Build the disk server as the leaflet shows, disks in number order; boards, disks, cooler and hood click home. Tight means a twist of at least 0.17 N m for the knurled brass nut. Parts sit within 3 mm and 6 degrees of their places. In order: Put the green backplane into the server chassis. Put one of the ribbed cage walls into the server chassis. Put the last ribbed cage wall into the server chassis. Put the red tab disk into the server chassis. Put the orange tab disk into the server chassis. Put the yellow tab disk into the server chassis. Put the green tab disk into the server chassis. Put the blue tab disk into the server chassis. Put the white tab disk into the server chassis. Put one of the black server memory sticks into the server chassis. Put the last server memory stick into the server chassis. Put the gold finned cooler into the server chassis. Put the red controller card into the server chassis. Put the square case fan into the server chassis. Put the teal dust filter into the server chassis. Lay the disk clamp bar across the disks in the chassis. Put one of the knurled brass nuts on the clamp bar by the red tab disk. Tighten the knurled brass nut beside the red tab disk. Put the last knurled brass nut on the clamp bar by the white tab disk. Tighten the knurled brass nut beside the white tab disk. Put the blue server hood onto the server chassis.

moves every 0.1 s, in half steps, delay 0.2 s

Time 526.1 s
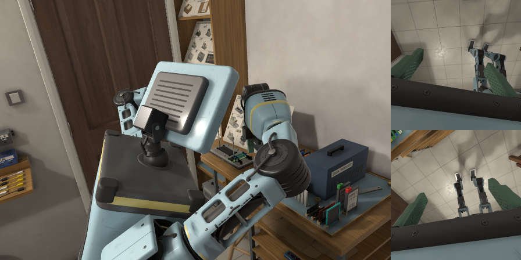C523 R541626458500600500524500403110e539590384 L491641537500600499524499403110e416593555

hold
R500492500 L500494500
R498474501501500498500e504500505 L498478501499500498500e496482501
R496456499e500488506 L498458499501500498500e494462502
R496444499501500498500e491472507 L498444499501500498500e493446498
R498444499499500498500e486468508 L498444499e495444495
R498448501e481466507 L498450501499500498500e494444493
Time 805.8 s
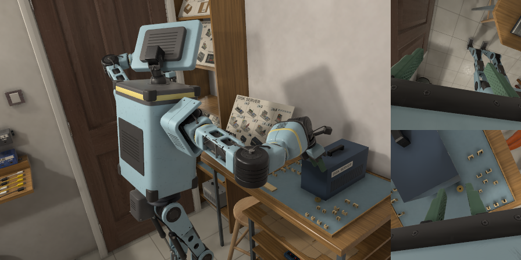C523 R606664494543589513528500404035e530615431 L449621681500600499561499420110e373567666

hold
R499522502
R499546502
R500560500
R500564500
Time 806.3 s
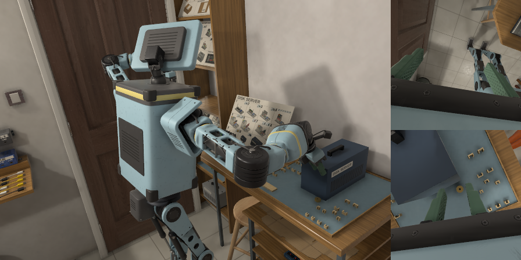C523 R606670494543589513528500404035e530615431 L449621681501600499561499420110e373567665

R498566501
R499564502
R499564502
R498564501500502500500
R498560501e527488515
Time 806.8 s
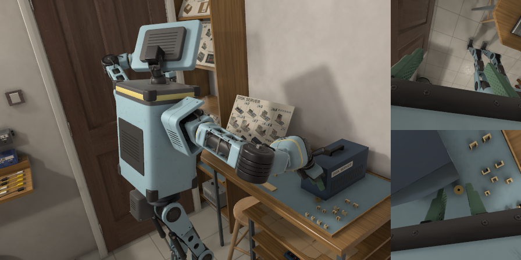C523 R606688495543589513528500404035e534613433 L449621681501600499561499420110e373567665

R498552501e527490515
R500538500e518494512
R498524501
R501506502
hold
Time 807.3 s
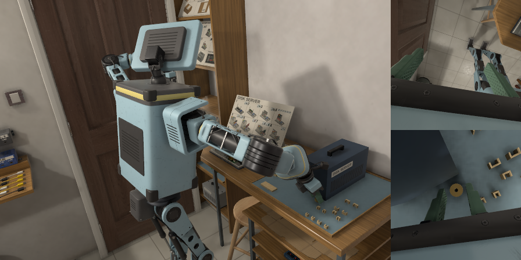C523 R606700495544589512527500404035e540611437 L449621681501600500561499420110e373567665

hold
R500500500500500500464
hold
hold
hold
hold
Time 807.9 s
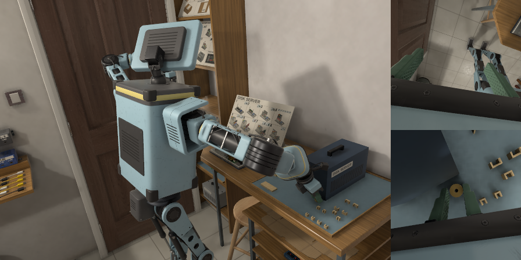C523 R606700495544589512527500404023e540611437 L449621681501600499561499420110e373567665

R500492500
R500480500
R502468499
R500462500
R500460500
R500464500
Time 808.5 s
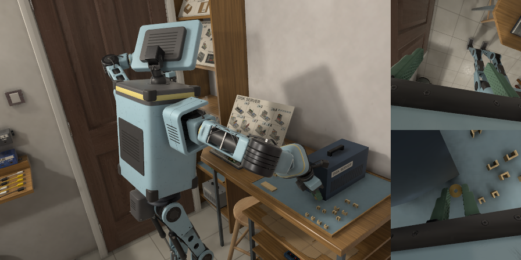C523 R606696495544589512527500404022e538611436 L449621681500600499561499420110e373567665

R500478500
hold
hold
hold
R500468500
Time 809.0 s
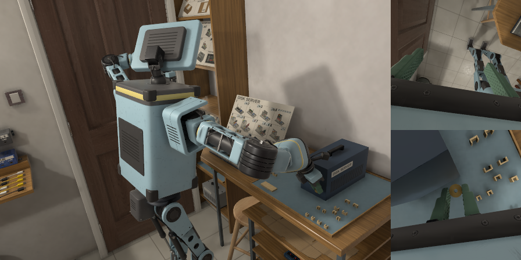C523 R606689495544589512527500404022e535611434 L449621681500600499561499420110e373567665

R500434500
R500412500
R500402500
R499396504
R495400514500498500500e500504500
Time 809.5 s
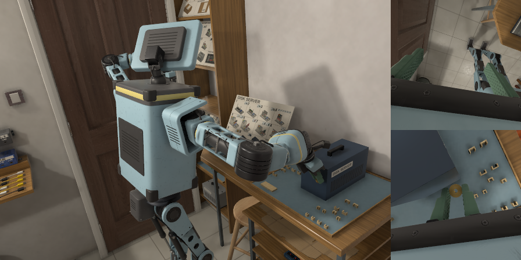C523 R606674494544589512527500404022e532611432 L449621681501600499561499420110e373567665

R486432547499488498500
R475466582499478498500
R467490600498472501500
R465496605501470502500
R462500602501472502500
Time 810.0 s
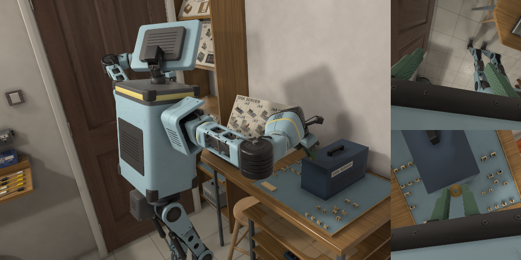C523 R602656507543589517538500407022e534610433 L449621681500600499561499420110e373567665

R459502600500472500500
R455502601500470500500
R452500598500470500500
R450500597500472500500
R447502595501472502500e550484561
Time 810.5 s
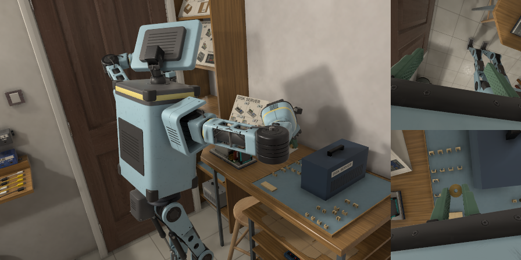C523 R589656538535589528564499423022e551606448 L449621681500600500561499420110e373567665

R445502594501470502500e548482568
R443500593502470499500e544484571
R438500592502472499500e542486576
R437500588500472500500e539488581
R435498586500470500500e534488584
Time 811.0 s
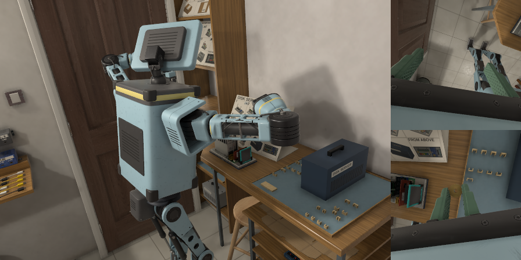C523 R575656561527589536581499441022e562602463 L449621681500600500561499420110e373567665

R432502585501470502500e530490587
R430502584501472502500e525490591
R429502580500472500500
R426498578502472499500
R423502575500472500500
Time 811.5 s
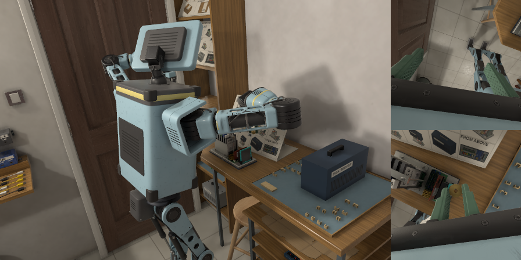C523 R557656585516590541594499465022e571599487 L449621681500600499561499420110e373567666

R425502573500472500500
R431504565500474500500e496494582
R448510545501480502500
R470518527501488502500
R487530512
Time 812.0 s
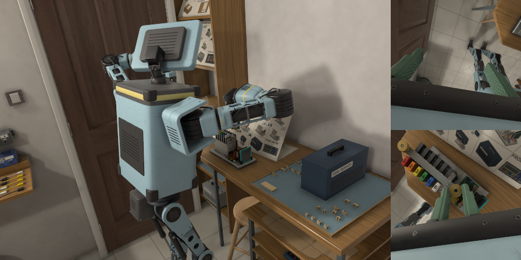C523 R537657604506590544599499489022e572598512 L449621681500600500561499420110e373567665

R495530505
R497520503
hold
hold
hold
